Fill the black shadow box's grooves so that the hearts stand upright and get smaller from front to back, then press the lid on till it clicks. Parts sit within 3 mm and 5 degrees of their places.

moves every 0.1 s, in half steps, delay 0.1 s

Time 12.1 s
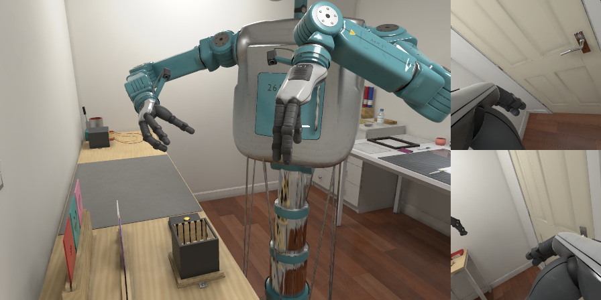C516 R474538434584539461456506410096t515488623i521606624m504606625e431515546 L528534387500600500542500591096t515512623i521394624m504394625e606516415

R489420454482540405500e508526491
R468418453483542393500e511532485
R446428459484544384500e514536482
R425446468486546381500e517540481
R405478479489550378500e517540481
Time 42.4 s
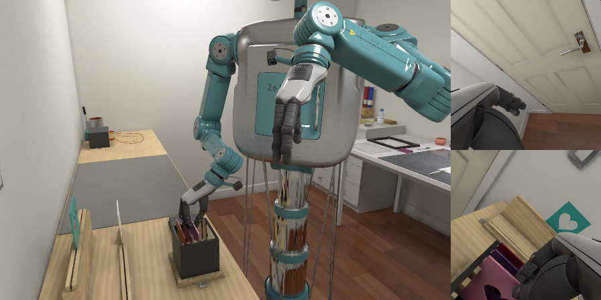C516 R476619472492600498406492466000t515539624i521554626m504554625e484563552 L528534387500600500542500591096t515512623i521394624m504394625e606516415

R506498502t500498500i500502500m500502500
R506490502t500498500i500502500m500503500
R502478501t500495500i500506499m500505499
R496462498i500506499m500505499
R486452498i500505499
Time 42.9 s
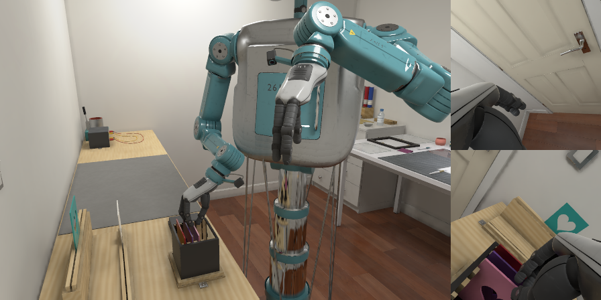C516 R477616473492600498406492466008t515535624i521558625m504559625e484563552 L528534387500600500542500591096t515512623i521394624m504394625e606516415

R459452495i500501500m500501500
R431456494
R409462494501500498500e442480499
R397468492e435474498
R391470490e439470500
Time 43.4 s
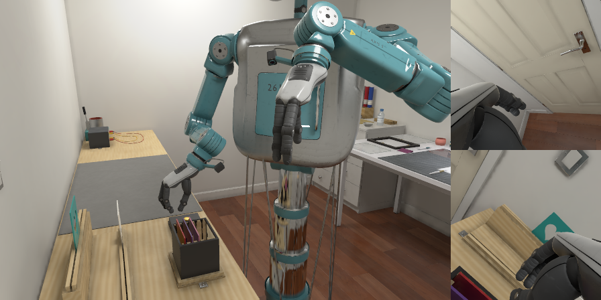C516 R461605472493600499406493466012t515533624i521561625m504561625e475560553 L528534387500600500542500591096t515512623i521394624m504394625e606516415

R391468490e442470497
R390468492499502497500e445468496
R390470492e448468495
R390470492
R393470491500500500500
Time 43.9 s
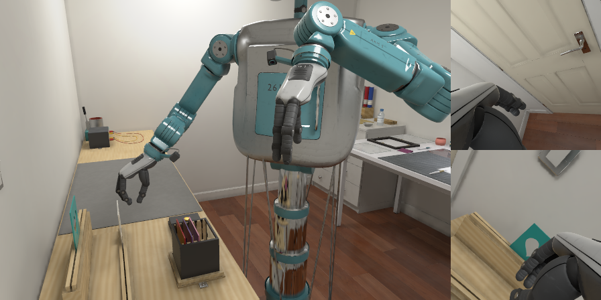C516 R428596469495600498406494467012t515533624i521561625m504561625e457550552 L528534387500600500542500591096t515512623i521394624m504394625e606516415

R391470490
R390474487500500500500
R394484483
R400492479500500500500
R420500479
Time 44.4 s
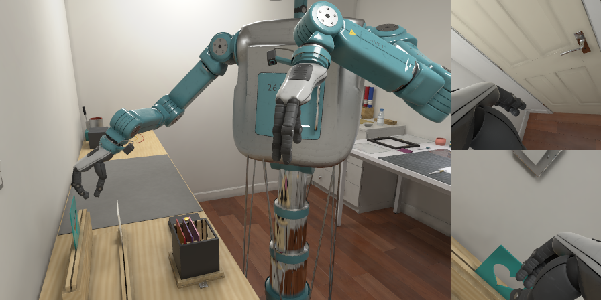C516 R402590465495600499406495467012t515533624i521561625m504561625e449545546 L528534387500600500542500591096t515512623i521394624m504394625e606516415

R443504482
R472504490
hold
R500500500
hold
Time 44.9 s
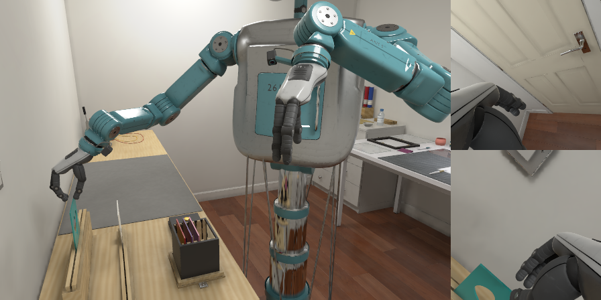C516 R392591463495600499406495467012t515533624i521561625m504561625e446542539 L528534387500600500542500591096t515512623i521394624m504394625e606516415

R500504500t500502500i500498500m500498500
R500518500t500504500i500496500m500496500
R500530500498500499500
R500528500t500504500i500496500m500496500
R500520500t500504500i500496500m500496500
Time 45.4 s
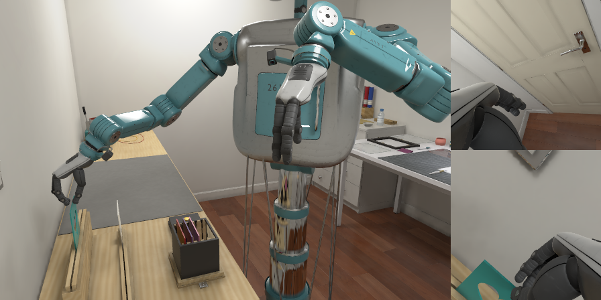C516 R392595462496600498406495467005t515537624i521557625m504557625e448544538 L528534387500600500542500591096t515512623i521394624m504394625e606516415

R501512498t500504500i500496500m500496500
R500504500t500504500i500496500m500496500
Rt501502500i500499500m500500499
Rt501507497i500496498m500499499
Rt502513495i500493497m500497498
Rt501514494i499492496m500496498
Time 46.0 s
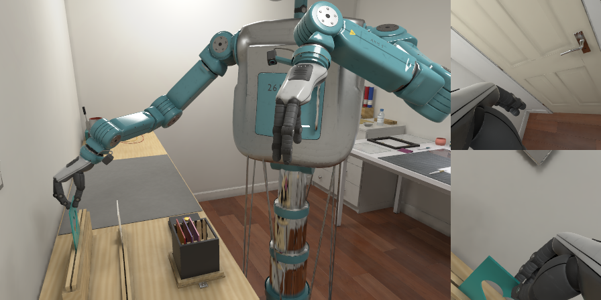C516 R392597462496600498406495467000t515540624i521554625m504555625e448544538 L528534387500600500542500591096t515512623i521394624m504394625e606516415

Ri499491496m500495498
hold
R500496500
R500476500
R502452501e483482508
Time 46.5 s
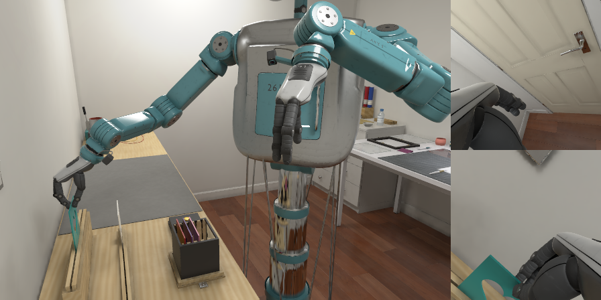C516 R392597462496600498406495467000t515541624i521553625m504554625e448544538 L528534387500600500542500591096t515512623i521394624m504394625e606516415

R511436500
R523434503
R550454506
R572478509
R593496512
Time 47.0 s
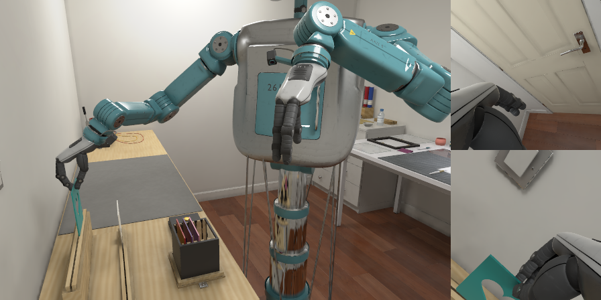C516 R399582463495600498406495467000t515541624i521553625m504554625e446541544 L528534387500600500542500591096t515512623i521394624m504394625e606516415

R607502514502500501500
R611504515
R611504515e526522516
R612506513500500500500e528524510
R612506513e533528503
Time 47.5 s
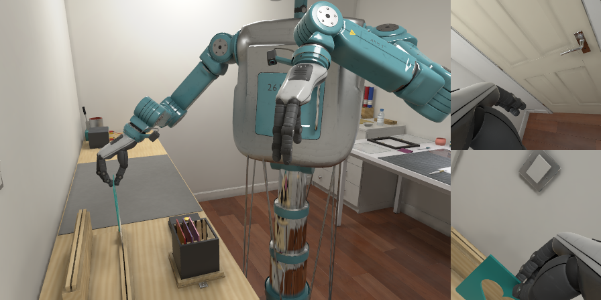C516 R428582467494600498406494467000t515541624i521553625m504554625e453548550 L528534387500600500542500591096t515512623i521394624m504394625e606516415

R613506516e538532499
R611504515e542532494
R611504515502500501500e547532487
R612504513e549532482
R610504513e555534482
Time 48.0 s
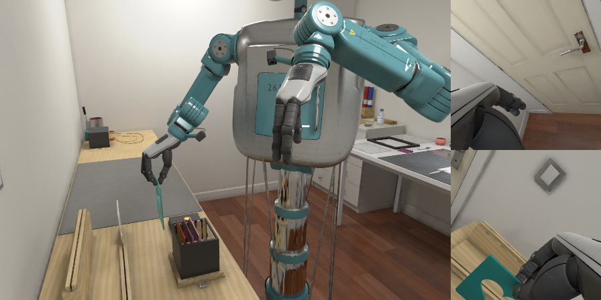C516 R455583471493600498406493467000t515541624i521553625m504554625e462555549 L528534387500600500542500591096t515512623i521394624m504394625e606516415

R604504512500500500500e579540488
R587508511e591538500
R566516509e585528510
R535530504e564516519
R510538502e544508523
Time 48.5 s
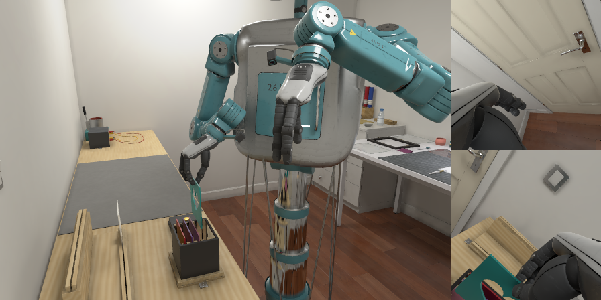C516 R481586474493600498406493467000t515541624i521553625m504554625e485564549 L529534387500600500542500591096t515512623i521394624m504394625e606516415

R500528500e523502517
hold
hold
hold
R499502502
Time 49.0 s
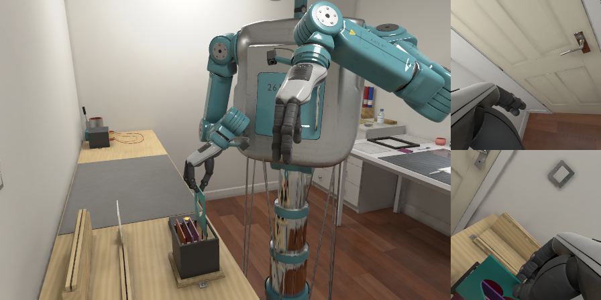C516 R481590474493600498406493467000t515541624i521553625m504554625e488565551 L528534387500600500542500591096t515512623i521394624m504394625e606516415

R499506502
R500510500501500503500e513500506
R500512500e518502508
R500512500e517502507
R500510500e512502507
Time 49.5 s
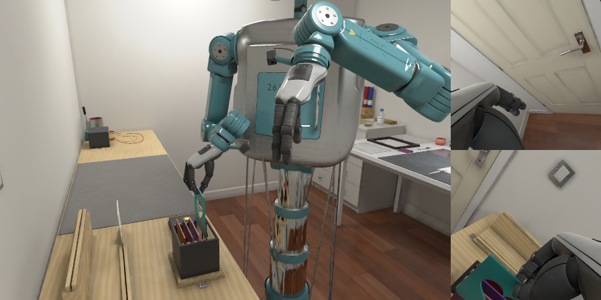C516 R481593474492600498406492467000t515541624i521553625m504554625e491565552 L528534387500600500542500591096t515512623i521394624m504394625e606516415

R500510500e508500506
R500510500
hold
Rt501512496i500492497m501495498
hold
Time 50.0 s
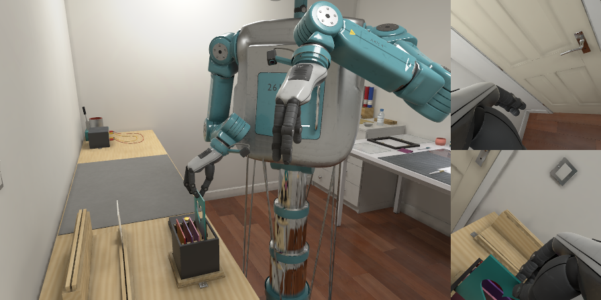C516 R481595474492600498406492467000t515541624i521553625m504554625e492565553 L528534387500600500542500591096t515512623i521394624m504394625e606516415

hold
R500520500
R498544499499498502500
R498562499
R500572500
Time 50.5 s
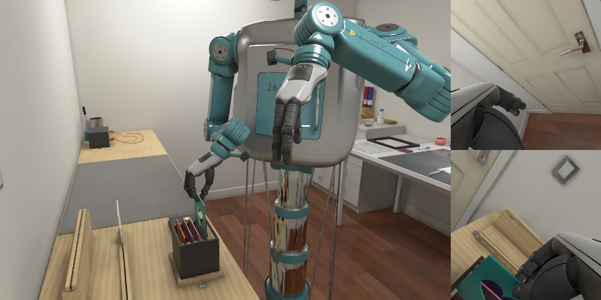C516 R481601474491600498406491466000t515540624i521553625m504554625e492564555 L528534387500600500542500591096t515512623i521394624m504394625e606516415

R502572501
R502566501e497500501
R500550500
R498534499
R500516500
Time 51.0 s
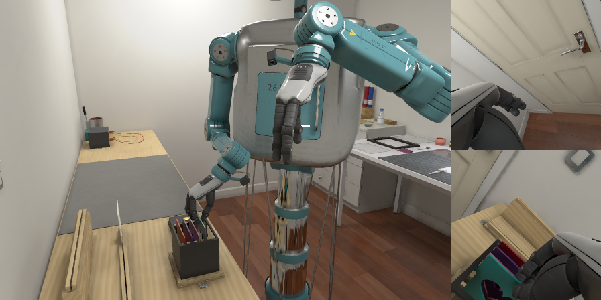C516 R481618474491600498406491466000t515540624i521553625m504554625e493565555 L528534387500600500542500591096t515512623i521394624m504394625e606516415

R500504500
hold
hold
R500504500t500506498i499496499m500497499
R502504501t500501500i500500501m500499500
R504502502t500499500i500501500m500501500
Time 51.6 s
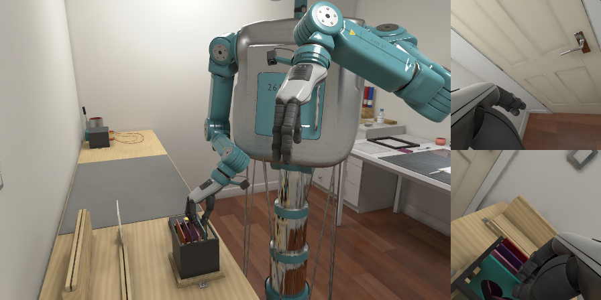C516 R481619474491600498406491466000t515540624i521554625m504554625e493565555 L528534387500600500542500591096t515512623i521394624m504394625e606516415

R506498502t500498500i500502500m500502500
R506490502t500498499i500502499m500503499
R502478501t500497499i500503499m500503499
R497466503t500496500i500503499m500504499
R488458508i500503500m500503500
